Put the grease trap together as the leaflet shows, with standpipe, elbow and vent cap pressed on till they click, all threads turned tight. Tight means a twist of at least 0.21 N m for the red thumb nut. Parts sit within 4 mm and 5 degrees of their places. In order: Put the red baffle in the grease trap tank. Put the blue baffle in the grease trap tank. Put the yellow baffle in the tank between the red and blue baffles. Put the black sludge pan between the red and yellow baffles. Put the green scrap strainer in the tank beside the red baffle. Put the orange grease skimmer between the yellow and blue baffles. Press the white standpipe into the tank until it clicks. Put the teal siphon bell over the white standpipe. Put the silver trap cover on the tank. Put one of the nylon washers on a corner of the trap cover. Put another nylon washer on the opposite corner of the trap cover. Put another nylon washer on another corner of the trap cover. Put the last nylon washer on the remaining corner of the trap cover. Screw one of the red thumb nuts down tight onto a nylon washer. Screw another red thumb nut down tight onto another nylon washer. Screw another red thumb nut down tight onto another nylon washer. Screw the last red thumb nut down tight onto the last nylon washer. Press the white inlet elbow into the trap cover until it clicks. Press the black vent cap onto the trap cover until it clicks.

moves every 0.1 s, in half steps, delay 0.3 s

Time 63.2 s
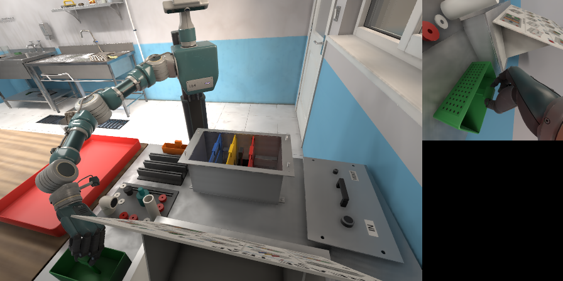C535 R410628307485579440597500475016t515525624i516566625m507544572r490540564l479539558e380576419

R522406556498484499500e457458530
R526400563500480500500m500500497r500501497l500501498
R528400566500480500500
R534404565500478500500m500500497l500501498
R540408565500476500500
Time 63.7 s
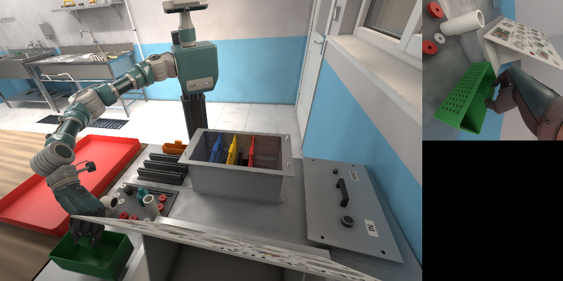C535 R413614314490579439599499483016t515524624i515566626m507544567r490540559l479540554e372570424

R554418567502472501500m500501498r499501499l500501499
R569430567502470501500
R582446564500468500500
R591460560500468500500r500501499l500501499e510490488
R598472558500466500500e518492480
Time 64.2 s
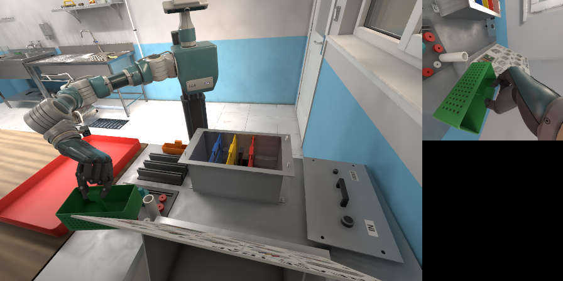C535 R422591330502579438600500503016t515524624i515566626m507544564r490541557l479541552e365563431

R601478557502466501500e523496475
R604486553501466498500e529498469
R604490551500464500500
R605494550500464500500
R607494548500462500500
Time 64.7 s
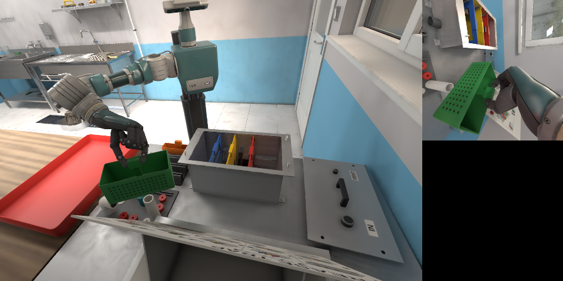C535 R446581346520579442595500532016t515524624i515566626m507545563r490542556l478542551e368561427

R608500546500462500500
R606502544500462500500e564506455
R606502544500462500500e567502458
R606500544501462498500e576498457
R608502544500462500500
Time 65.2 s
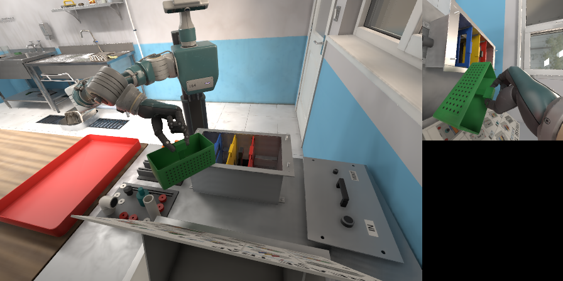C535 R473580358537579451579500561016t515524624i515566626m507545563r490542556l478542551e380562417

R607502542500462500500
R609500542498462499500
R609504542498464499500e603502472
R609504540500466500500e610498478
R608506538500470500500e608494486
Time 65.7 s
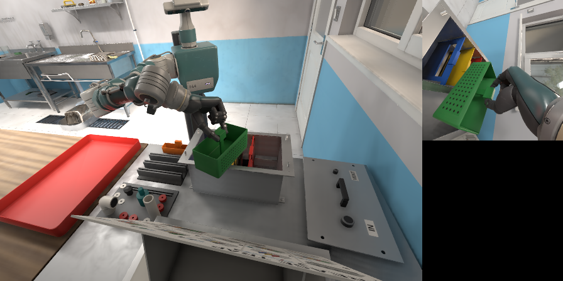C535 R501581369552579467554500584016t515524624i515566626m507545563r490542556l478542551e401562406

R595508532500478500500e595496493
R576506525498486499500
R548510515498492499500
R525520507500498500500
R510512503
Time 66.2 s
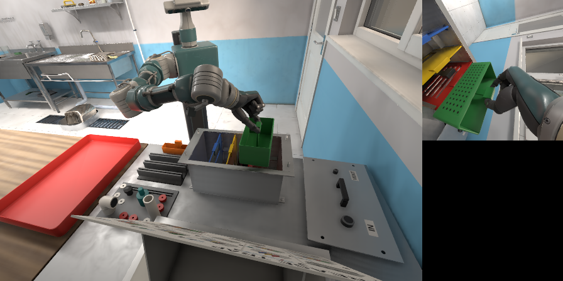C535 R529583379559579483528500596016t515524624i515566626m507545563r490542556l478542551e428562401

R503504503
hold
hold
hold
hold
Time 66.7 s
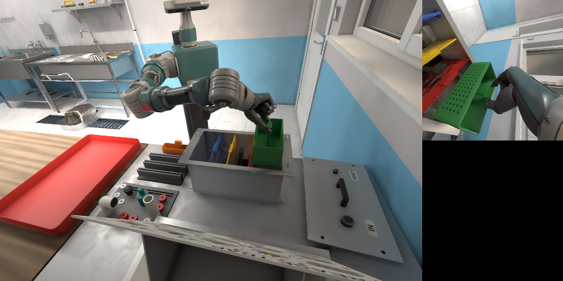C535 R536585381560579485525500597016t515524624i515566626m507545563r490542556l478542551e435563401

R499500502
hold
hold
hold
R503502503502498501500
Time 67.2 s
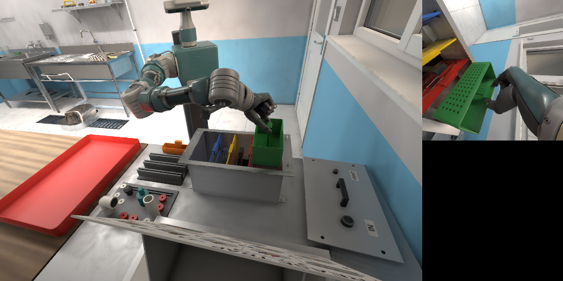C535 R536585381560579485525500597016t515524624i515566626m507545563r490542556l478542551e434563401

R505504504502496501500
R505510504
R503516503
R501520502
R501522502
